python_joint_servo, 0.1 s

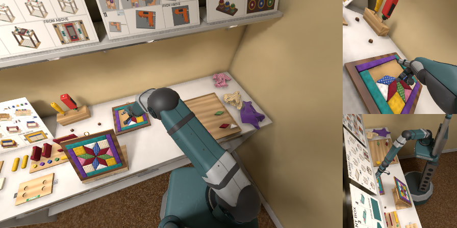R joints -51 60 85 -5 4, 468 534 74, 0 7 -100, 67 74 5, 0, tips 51 87 90, 15 62 128, 6 43 75. Torso joints 724. Base. Head 9 56. Camera 10 184 864, 55 9 -83, 15 -99 0
arm.servo_j([-0.893, 1.049, 1.480, -0.084, 0.066])
arm.gripper.move(0.000)
arm.move_thumb(0.051, 0.087, 0.090)
arm.move_index(0.015, 0.062, 0.128)
arm.move_middle(0.006, 0.043, 0.075)
torso.move(0.724)
base.move(0.000, 0.000, 0.000)
head.move(0.154, 0.977)

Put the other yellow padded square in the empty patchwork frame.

arm.servo_j([-0.841, 1.056, 1.496, -0.192, 0.107])
arm.move_thumb(0.030, 0.045, 0.080)
arm.move_index(0.011, 0.056, 0.126)
head.move(0.155, 0.977)
